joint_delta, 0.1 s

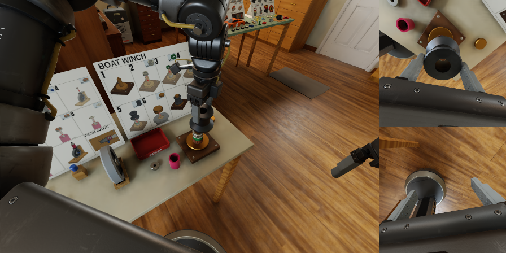R joints 127 52 -107 134 -84 25 170, 392 -323 940, 0 0 -100, 0 -100 0, 110. L joints 126 13 -111 105 -69 30 78, 482 98 957, 0 0 -100, 97 -24 0, 72. Torso joints 593. Base. Head 18 48. Camera 125 25 1287, 64 21 -74, 31 -95 0

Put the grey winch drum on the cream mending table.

R499500500499500499499500 L506429471386509542456490 B500500500 E500500
